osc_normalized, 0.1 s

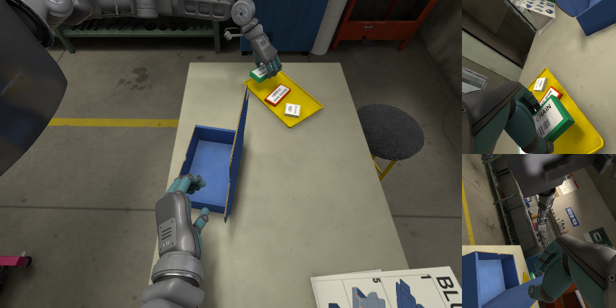R 478 -126 256, 24 63 -74, -60 70 39, 34, tips 15 22 124, 20 71 125, 4 72 125, -12 72 121. L 590 481 82, 19 19 -96, -71 71 0, 53, tips 16 -7 124, 20 -75 125, 4 -75 125, -13 -74 122. Base. Camera 569 -244 667, -9 49 -87, 99 15 -2

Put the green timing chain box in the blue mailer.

[0.000, 0.000, 0.000, 0.000, 0.000, 0.000, 0.30, 0.000, 0.000, 0.000, 0.000, 0.000, 0.000, 0.000, 0.000, 0.000, 0.000, 0.000, 0.000, -0.028, -0.092, 0.044, 0.006, 0.006, -0.115, 0.21, 0.000, 0.000, 0.000, 0.000, 0.000, 0.000, 0.000, 0.000, 0.000, 0.000, 0.000, 0.000, 0.000, 0.000, 0.000]
